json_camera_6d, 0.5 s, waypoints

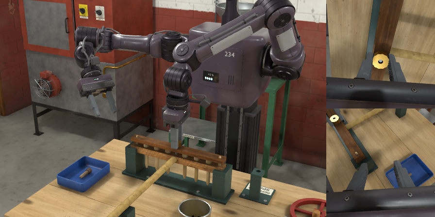R -188 8 1432, 37 89 -28, -85 21 -48, 48. L 42 105 1367, 0 92 39, -38 36 -85, 27. Base. Camera 1631, 0 -92 -38
{"right": {"position": [-0.188, 0.008, 1.432], "rotation": [0.368, -0.417, -0.831, -0.852, 0.205, -0.481], "gripper": 0.048}, "left": {"position": [0.042, 0.105, 1.367], "rotation": [0.923, 0.151, -0.354, -0.385, 0.355, -0.852], "gripper": 0.027}, "base": [0.000, 0.000, 0.000]}

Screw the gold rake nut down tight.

{"right": {"position": [-0.189, 0.008, 1.432], "rotation": [0.368, -0.417, -0.831, -0.852, 0.206, -0.481], "gripper": 0.048}, "left": {"position": [0.042, 0.105, 1.367], "rotation": [0.089, 0.385, -0.919, -0.996, 0.035, -0.082], "gripper": 0.000}, "base": [0.000, 0.000, 0.000]}
